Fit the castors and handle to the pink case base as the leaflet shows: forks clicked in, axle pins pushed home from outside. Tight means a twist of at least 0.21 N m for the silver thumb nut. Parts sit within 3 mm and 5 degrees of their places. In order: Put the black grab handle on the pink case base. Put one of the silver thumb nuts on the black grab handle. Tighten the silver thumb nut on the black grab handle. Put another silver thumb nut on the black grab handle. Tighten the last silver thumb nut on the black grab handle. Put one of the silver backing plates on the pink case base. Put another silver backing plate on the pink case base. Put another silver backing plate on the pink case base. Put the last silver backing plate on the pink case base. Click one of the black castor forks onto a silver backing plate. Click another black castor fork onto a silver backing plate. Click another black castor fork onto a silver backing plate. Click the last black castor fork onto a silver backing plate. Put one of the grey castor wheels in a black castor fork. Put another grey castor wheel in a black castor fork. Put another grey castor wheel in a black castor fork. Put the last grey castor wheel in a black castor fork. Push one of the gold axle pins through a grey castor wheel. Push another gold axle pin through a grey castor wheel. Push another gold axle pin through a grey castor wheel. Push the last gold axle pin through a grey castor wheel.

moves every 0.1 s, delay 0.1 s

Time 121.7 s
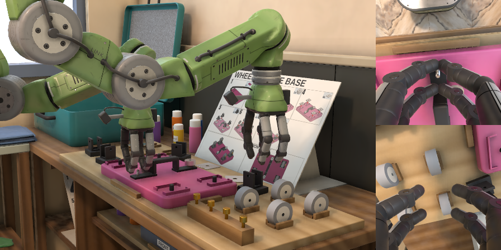C510 R540564522500600500468500595035t518475647i518525647m482525647r482475646e474521486 L470579555500600500466500594000t519506647i518494647m482494646r482507646e395538549

L499500500500560500500t500497498i500506497
L500500500500561500500r500496498
L500500500500560500500i500505497m500504498
L500500500500560500500
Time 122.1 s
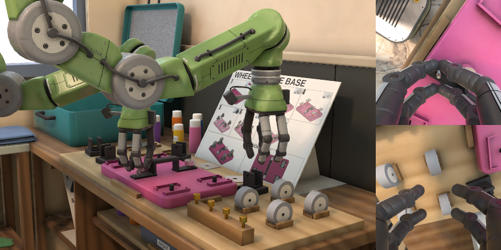C510 R540564522500600500468500595035t518475647i518525647m482525647r482475646e474521486 L469579555500600500549500587000t519506647i518494647m482493646r482506646e395535549

L499500500500560500500i500505498
L498499500500560500500t500497498i500505498
L498499499500560499500
L499499500500560499500i500505498
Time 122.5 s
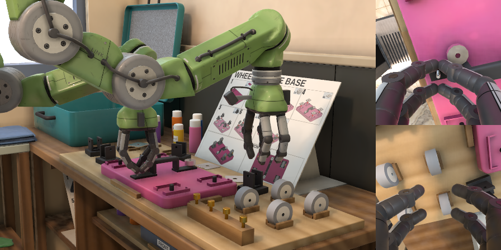C510 R540564522500600500468500595035t518475647i518525647m482525647r482475646e474521486 L470579555499600500598501520000t519506646i518494647m482494646r482506646e395533549

L499500500500560500500
L499499500500560500500
L499500500500560500500
L499499500500560500500
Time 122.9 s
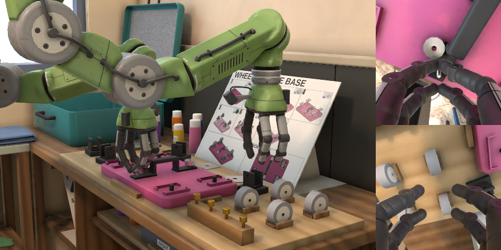C510 R540564522500600500468500595035t518475647i518525647m482525647r482475646e474521486 L470579555500600500579500439000t519506646i518494647m482494646r482506646e394530549

L499500500500560500500r500497499
L499499499500561500500t500498499i500504498
L499500500500556500500
L499499500500536500500r500497498
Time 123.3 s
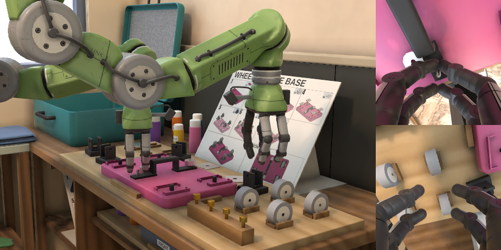C510 R540564522500600500468500595035t518475647i518525647m482525647r482475646e474521486 L470579555500600500505500400000t519507646i518494647m482494646r482507646e393527549

hold
L500499500500503500500
hold
hold
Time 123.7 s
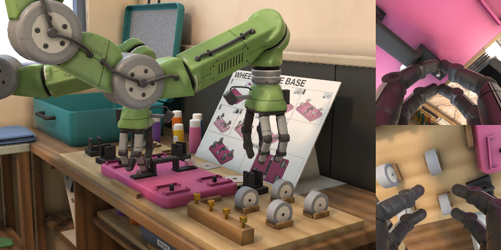C510 R540564522500600500468500595035t518475647i518525647m482525647r482475646e474521486 L469579555500600501473500404000t519507646i518494646m482494646r482507646e393526549

R494500502500493500500 Lm500503499
R489501504500485500500 Lt500502499i500498499m500499499r500501499
R482501507500472500500 L500494500t500511500i500489501m500491501r500509501
R475502509500461500500 L499488501499498500500t500515500i500482501m500486501r500514501
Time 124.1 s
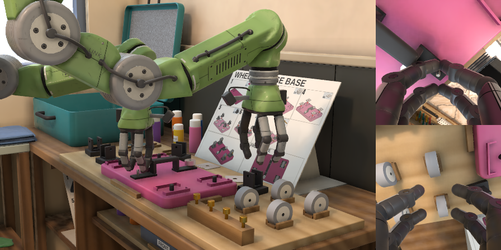C510 R538564523500600500459500591035t518475647i518525647m482525647r482475646e473522486 L469579555500600501473500404000t519508646i518494646m482494646r482507646e393526549

R470503511500454500500 L498482506500491500500i500482502m500487501
R469503512500452500500 L497480512500481500500i500490500
R469503513500451500500 L495483519500467500500t500501500i500497500m500497500
R469503513500451500500 L494490526500456500500i500501500
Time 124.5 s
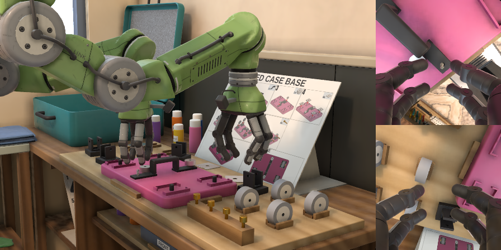C510 R527565527501600500414500551035t518475647i518525647m482525647r482475646e465522485 L469573557500600500485500401029t519522646i518478647m482480647r482520647e394524549

R469503512500452500500 L494495530500450500500t500499500r500499500
R469503512500451501500 L494496531500448500500r500499500
R469503512500451501500 L493496531501448500500t500499500i500501500
R469503512500451500500 L493496530501448500500
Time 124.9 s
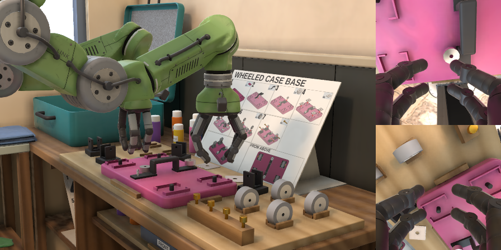C510 R514567532501600500401501483035t518475647i518525647m482525647r482475646e457522483 L467570569500600500551499414028t519522646i518478647m482479647r482520647e394525551

R469503512500451500500 L493496530500447500500i500501500
R469503512500451500500 L493496531500447500500t500499501i500501500m500501500
R469504512500451501500 L493496531500448501500
R469504512500451500500 L494496531501448501500t500499500
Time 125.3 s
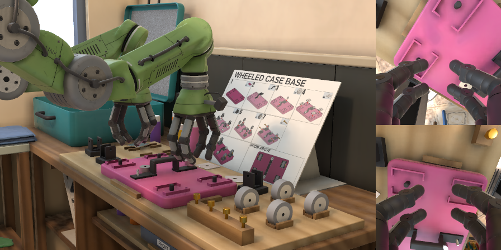C510 R502568537501600500436500423035t518475647i518525647m482525647r482475646e451521481 L464568582501600499596499472026t519521646i518479647m482479647r482520647e395527553

R469503512500452500500 L494496530501448500500
R469503512500452500500 L494496530501448500500
R469503511500451501500 L493496531500448500500
R470503511500451501500 L493496531500448500500
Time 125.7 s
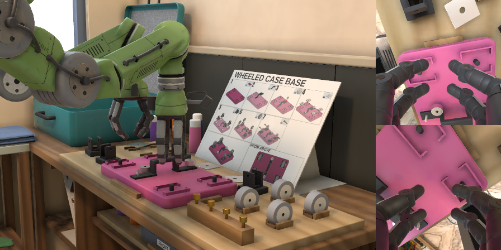C510 R489570542501600500501500400035t518475647i518525647m482525647r482475646e446520480 L461567595500600500589500546024t519520646i518480647m482480647r482520647e398528557

R470503512501451501500 L493496530500448500500
R470503512501452500500 L494496530501447501500
R471503510500454500500 L494496530500447501500
R474502510500458500500e495490500 L494496530500448500500
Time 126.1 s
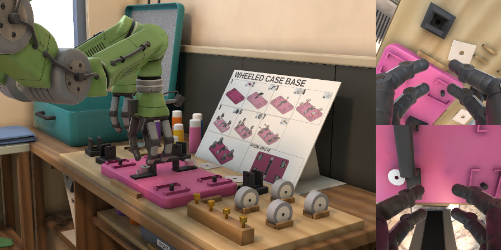C510 R477571547501600500565500424035t518475647i518525647m482525647r482475646e442518478 L459566608500600500534500594024t519520646i518480647m482480647r482520647e401529563

R481502507500469501500 L493496529501450500500
R488501504500482501500 L494496527501454500500
R494500501501492501500 L496496520501465500500
L497497512500478500500
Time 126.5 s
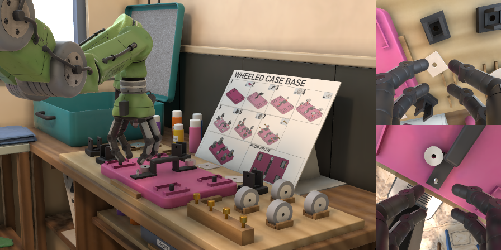C510 R468572551500600500592499461035t518475647i518525647m482525647r482475646e441516479 L456564620500600500463500593024t519520646i518480647m482480647r482520647e405530570

L498498504500489500500
hold
hold
hold
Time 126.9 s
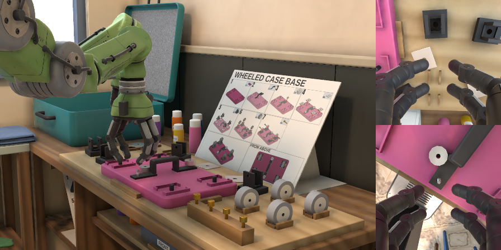C510 R468572551500600500593500463035t518475647i518525647m482525647r482475646e441516478 L455564624500600500444500583024t519520646i518480647m482480647r482520647e405529572

hold
hold
L500499499
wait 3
R500499501500506500500m500501500r500499500
R500499503500515500500 L500499499
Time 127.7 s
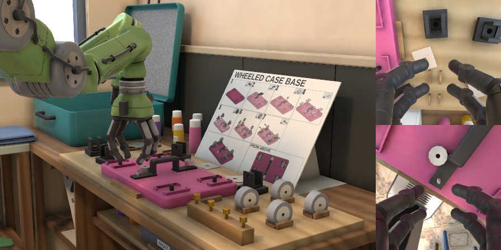C510 R468572551500600500593500463035t518475647i518525647m482525647r482475646e441516478 L456564623500600500445500583024t519520646i518480647m482480647r482520647e405529572

R501499506500527500500
R501500509500537500500
R502500511500544500500
R502499512500546499500
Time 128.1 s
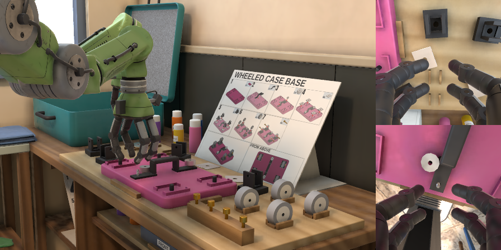C510 R468572553500600500575500433035t518475647i518525647m482526647r482474646e442517481 L456564623500600500445500583024t519520646i518480647m482480647r482520647e405529572

R502499512500548499500
R501499512500548500500
R501499511500548500500
R502499511500547500500
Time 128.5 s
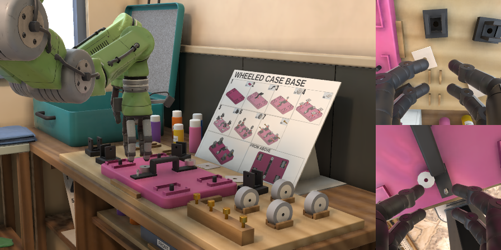C510 R469572559500600500516500401035t518475647i518525647m482526647r482474646e444520487 L456564624500600500445500583024t519520646i518480647m482480647r482520647e405529572

R502499512501548500500
R502499512501548500500
R502499511500545499500
R501499509500540500500
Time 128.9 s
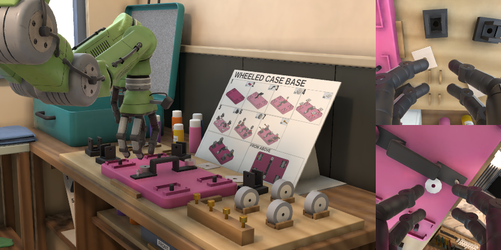C510 R470572564500600500450500413035t518475647i518525647m482526647r482474646e445522492 L456564624500600500445500583024t519520646i518480647m482480647r482520647e405529572

R501499507500530500500
R501499504500519500500
hold
R500499499501502500500
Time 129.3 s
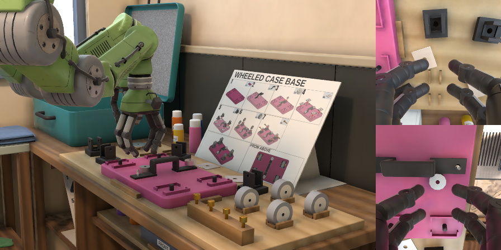C510 R471572568500600499418500443035t518475647i518525647m482526647r482474646e446522496 L456564624500600500445500583024t519520646i518480647m482480647r482520647e405529572

hold
hold
R499507499
R499515499
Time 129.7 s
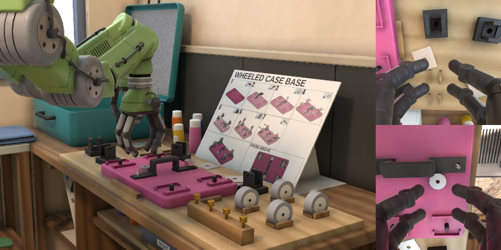C510 R471572568500600500416500445035t518475647i518525647m482526647r482474646e446523496 L456564623500600500445500583024t519520646i518480647m482480647r482520647e405529572

R499522499
R500523499
R500517498
R500509499
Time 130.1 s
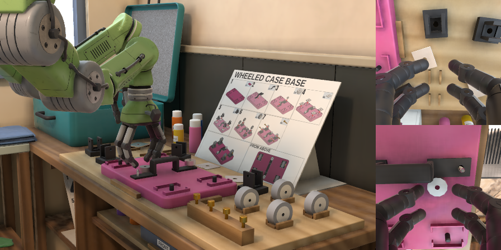C510 R471579568500600500417500445035t518475647i518525647m482526647r482474646e446525495 L456564624500600500445500583024t519520646i518480647m482480647r482520647e405529572

hold
hold
hold
Rt500506500i500495500m500495500r500505500
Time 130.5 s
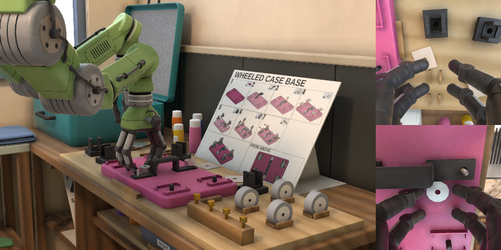C510 R471582568500600500417500445035t518475647i518525647m482526647r482474646e446526495 L456564624500600500445500583024t519520646i518480647m482480647r482520647e405529572

hold
Rt500506500i500495500m500495500
Rt500504500i500495500m500495500r500505500
Rt500501500i500499500m500495500r500505500
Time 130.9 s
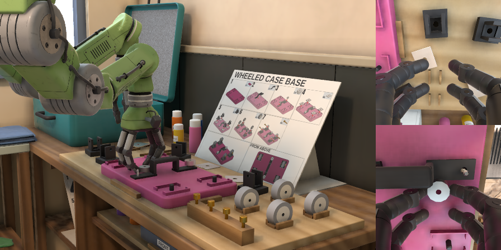C510 R471582568500600500417500445024t518481647i518521647m482521647r482479646e446526495 L456564624500600500445500583024t519520646i518480647m482480647r482520647e405529572

Rt500504499i500496499m500496499r500503499
Rt500509496i500488495m500490496r500509496
Rt500514494i500481492m500485493r500515493
R500497498t500514494i500480492m500486494r500514494
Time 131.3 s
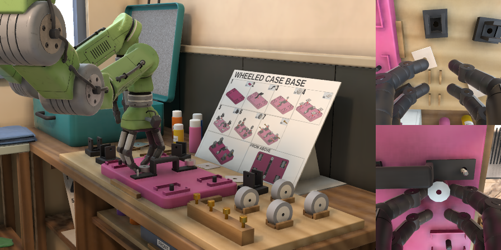C510 R471582568500600500417500445022t518482646i518520646m482512644r482487644e446526495 L456564624500600500445500583024t519520646i518480647m482480647r482520647e405529572

R500492498t500515494i500479492m500490496r500510496
R499484497500495500500m500494498r500506498
R499476495500486500500t500514495i500480493m500495498r500505499
R497474492500475500500t500513495i500481493m500496498r500504499
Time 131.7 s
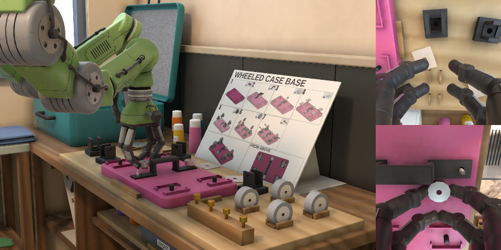C510 R471579568500600500418500443021t518483646i518519646m482506642r482493641e446525495 L456564624500600500445500583024t519520646i518480647m482480647r482520647e405529572

R497476488500463500500t500512496i500482494m500497499r500503499
R497478485499454500500t500510497i500483495m500499500r500501500
R497480484499451500500t500509497i500485495m500500501r500500501
R496481484500450500500t500508497i500487496m500502501r500498501
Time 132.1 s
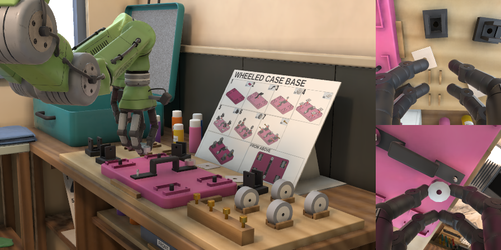C510 R470568563500600500462500408021t518483647i518520647m482506642r482493642e445521491 L456564624500600500445500583024t519520646i518480647m482480647r482520647e405529572

R496483484500450500500t500507497i500490497m500504501r500496501
R496491484499450500500t500505498i500492498m500505502r500494502
R496505484499450500500i500494498m500506502r500494502
R496519485500452500500t500506498i500492497m500502500r500498500
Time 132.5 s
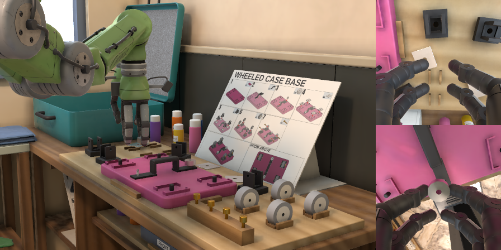C510 R468563556500600500531500405022t518482647i518520647m482511644r482488644e443516486 L456564623500600500445500583024t519520646i518480647m482480647r482520647e405529572

R496529486500457500500t500508497i500489496m500498499r500502499
R497529489500467500500t500509497i500487496m500495498r500505498
R498521493500480500500t500512496i500484494m500492497r500508497
R499510496500490500500i500483494
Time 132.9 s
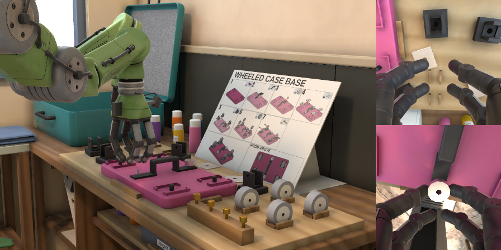C510 R467574552500600500577500436022t518483647i518520647m482509643r482490643e441518480 L456564623500600500445500583024t519520646i518480647m482480647r482520647e405529572

Rt500511496i500484495m500497499r500503499e499496497
R499500499t500509497i500487496m500501501r500499501
Rt500507497i500489496m500503501r500497501
R500499499501500500500t500506498i500490497m500504502r500496502
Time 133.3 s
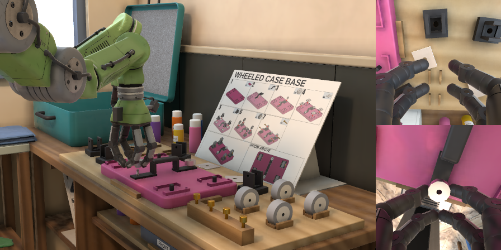C510 R467576551500600500580500440021t518483647i518520647m482507643r482492643e441518479 L456564624500600500445500583024t519520646i518480647m482480647r482520647e405529572

R500499499t500505499i500492498m500505502r500495502
Rt500506498
R499501499m500502500r500498500
R499502499t500505498i500493498m500502500r500498500
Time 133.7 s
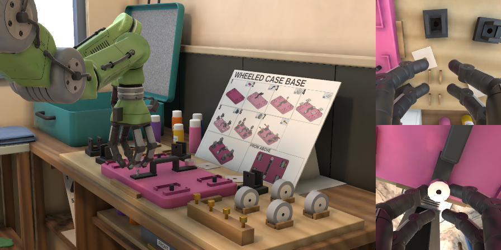C510 R467576551500600500580500440022t518482647i518520647m482512645r482487645e441518478 L456564623500600500445500583024t519520646i518480647m482480647r482520647e405529572

R499503499
R500503499t500506498i500490497m500499500r500501500
R500504499t500509497i500487495m500495498r500505498
R499504499t500510497i500485495m500493498r500507498
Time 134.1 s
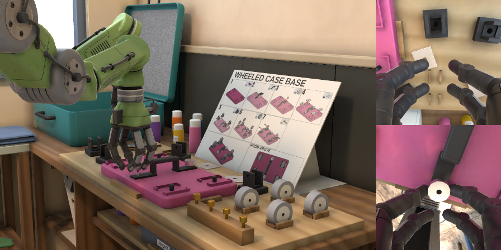C510 R467577551500600500580500440022t518482647i518520647m482512645r482487645e441519478 L456564624500600500445500583024t519520646i518480647m482480647r482520647e405529572

R499503499i500486495m500495498r500505498
Rt500509497i500488496m500499500r500501500
Rt500507497i500490497m500503501r500497501
Rt500505498i500492498m500505502r500495502
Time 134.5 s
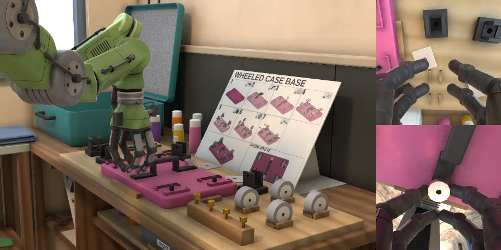C510 R467579551500600500580500440021t518483647i518520647m482507643r482492643e441519478 L456564623500600500445500583024t519520646i518480647m482480647r482520647e405529572

Rt500504498i500494498m500506502r500494502
R500501499
R500503499t500506498i500492497m500501500r500499500
R499504499t500509497i500487496m500495498r500505498
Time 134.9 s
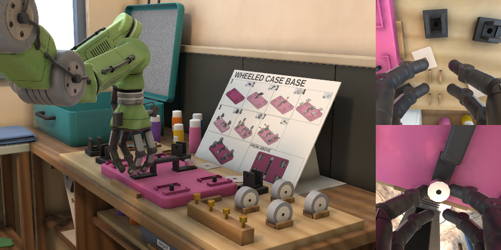C510 R467579551500600500580500440022t518482647i518520647m482513645r482486645e441519478 L456564623500600500445500583024t519520646i518480647m482480647r482520647e405529572

R499503499t500513496i500482494m500490496r500510496
R499502499t500513495i500481493m500490496r500510496
Ri500483494m500495498r500505498
Rt500509496i500486495m500501500r500500501
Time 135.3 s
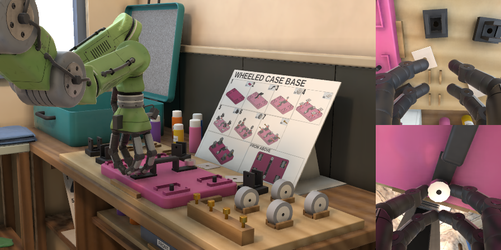C510 R467580551500600500580500440021t518483647i518519646m482506642r482493642e441520478 L456564624500600500445500583024t519520646i518480647m482480647r482520647e405529572

R500500499t500507497i500488496m500503501r500497501
Rt500506498i500490497m500504502r500496502
Rt500504499i500495498m500501500r500499500
Rt500501500i500500501m500498499r500502499
Rt500499500i500501500m500498499r500501499
Ri500501500m500500499
Rt500498500i500502500m500502500r500498500
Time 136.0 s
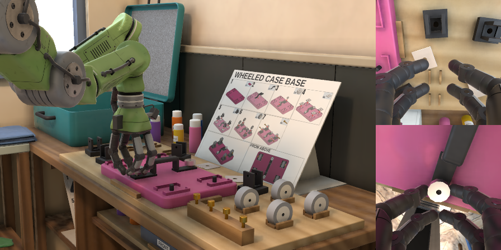C510 R467580551500600500580500440024t518482647i518521647m482508643r482491643e441520478 L456564623500600500445500583024t519520646i518480647m482480647r482520647e405529572

Rt500498499i500503499m500503500r500497500
Rt500494500i500506500m500511503r500489502
Rt500495500i500504500m500513503r500488503
Rt500497500i500501500m500512503r500489503
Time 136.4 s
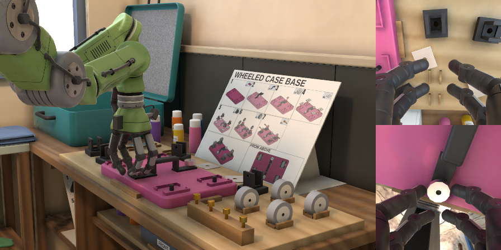C510 R467580551500600500580500440030t518478646i518524646m482512643r482488643e441520478 L456564624500600500445500583024t519520646i518480647m482480647r482520647e405529572

Rm500508502r500493502
Rr500496501
hold
R499496499
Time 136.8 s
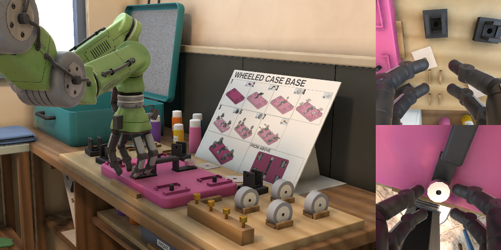C510 R467580551500600500580500440035t518475647i518525647m482524646r482477646e441520478 L456564623500600500445500583024t519520646i518480647m482480647r482520647e405529572

R500490499500499500500r500499500
R502487502500490500500
R505488505500477500500
R506492507500470500500m500501500
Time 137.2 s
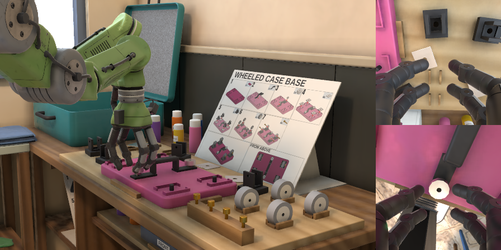C510 R468577552500600500585500448035t518475646i518525647m482524646r482475646e441519479 L456564623500600500445500583024t519520646i518480647m482480647r482520647e405529572

R506496506500473500500
R504498505500481500500
hold
hold
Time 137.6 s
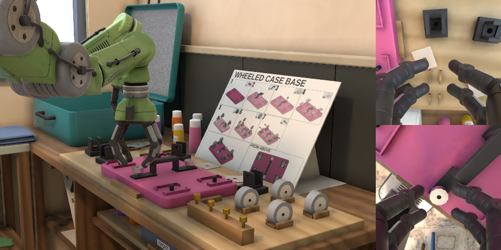C510 R470575555500600500598500479033t518475646i518524646m482525646r482475646e442516482 L456564624500600500445500583024t519520646i518480647m482480647r482520647e405529572

hold
R500500499500491500500t500505500i500495500m500495500r500505500
R500500499500480500500t500511500i500490500m500489500r500511500
R500500499500468500500t500508500i500492500m500492500r500508500
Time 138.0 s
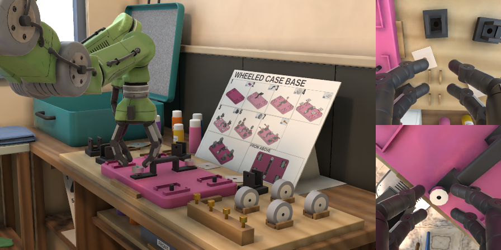C510 R470575555500600500599500488028t518478647i518522646m482523646r482478646e442516482 L456564623500600500445500583024t519520646i518480647m482480647r482520647e405529572

R500499499500462500500t500508497i500488496m500488496r500512496
R499500498500467500500t500501500i500499500m500499500r500501500
R499501499500477500500t500503499i500495499m500495499r500505499
R499506499500488500500t500514494i500481491m500481491r500519491
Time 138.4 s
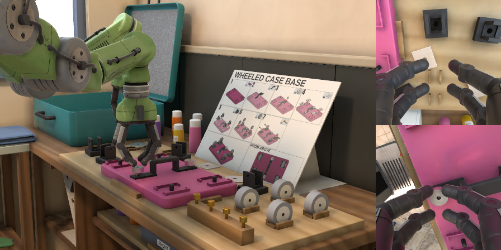C510 R470575555500600500594500534011t518486646i518513645m482514645r482487645e442514482 L456564624500600500445500583024t519520646i518480647m482480647r482520647e405529572

R500508499t500500501i500501501m500501501r500499501
R500507499t500507498i500489496m500489496r500511496
Rt500495503i500508504m500506504r500493504e500493499
hold
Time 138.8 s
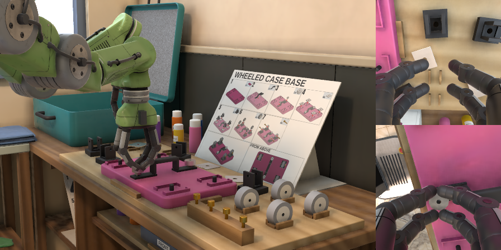C510 R470578555500600500592500540000t518492644i518505643m482507644r482494643e442513482 L456564624500600500445500583024t519520646i518480647m482480647r482520647e405529572

hold
Rt500501501i500501502m500499501r500501501
Rt500504500i500497501m500495500r500505500
Rt500505500
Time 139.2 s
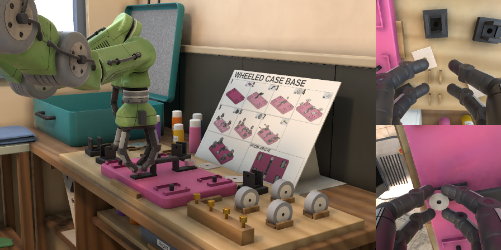C510 R470578555500600500592500540008t518488647i518511646m482512647r482488647e442512482 L456564623500600500445500583024t519520646i518480647m482480647r482520647e405529572

Rt500505500i500495500m500495500r500505500
Rt500505500i500494500m500500499r500505500
Rt500511494i500483491m500483491r500516491
R499500498500503500500t500521486i500468478m500467478r500531478
